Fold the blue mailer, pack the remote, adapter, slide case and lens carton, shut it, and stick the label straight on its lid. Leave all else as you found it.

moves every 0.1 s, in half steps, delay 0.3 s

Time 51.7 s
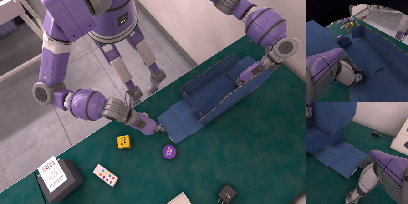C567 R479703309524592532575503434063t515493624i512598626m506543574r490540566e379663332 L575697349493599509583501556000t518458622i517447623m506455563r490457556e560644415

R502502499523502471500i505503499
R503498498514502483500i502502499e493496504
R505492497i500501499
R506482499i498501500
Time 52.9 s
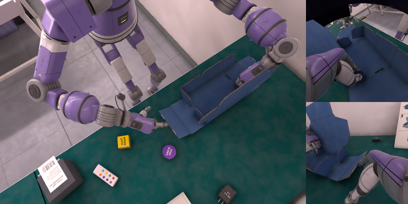C567 R485693313549572549573498431065t515493624i517602625m506543574r490540566e374660334 L575697349493599509583501556000t518458622i517447623m506455563r490457556e560644415

R546506541501540511500i500496501
R543496540487536510500i500496501
R542486543474536510500i501497501
R540480544465534511500i501497501
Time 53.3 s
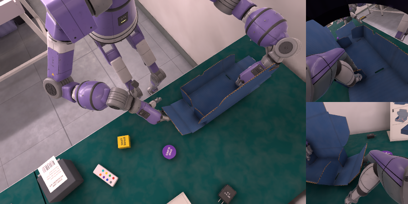C567 R494694321558571540552506415063t515493624i515599625m506543574r490540566e381672343 L575697349493599509583501556000t518458622i517447623m506455563r490457556e560644415

R541478546458534512500
R544480542459534516500e586526560
R549480535460534518500e588514510
R552482512462514514500e569502464
